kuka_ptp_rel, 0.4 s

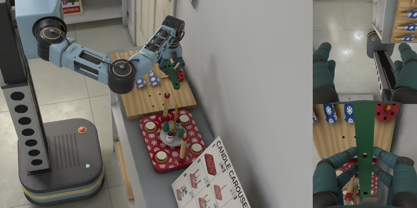R joints 81 44 -80 92 83 -94 45, 517 -205 181, 1 0 -100, 100 3 1, 20, tips 19 -18 130, 19 19 131, -19 19 131, -19 -18 131. L joints 112 65 -90 116 -73 103 -37, 402 255 319, 0 0 -100, 0 -100 0, 112, tips 19 66 131, 19 -66 131, -19 -66 131, -19 66 131. Torso joints 725. Base. Camera 125 -1450 1475, 17 63 -76, 97 -22 4

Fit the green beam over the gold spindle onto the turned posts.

R: PTP_REL {A1 2.87, A2 9.04, A3 2.51, A4 -2.43, A5 2.35, A6 -3.55, A7 -11.87}
R: GRIP(5.5)
L: PTP_REL {A1 0.08, A2 -0.02, A3 0.06, A4 -0.03, A5 0.09, A6 0.10, A7 0.02}
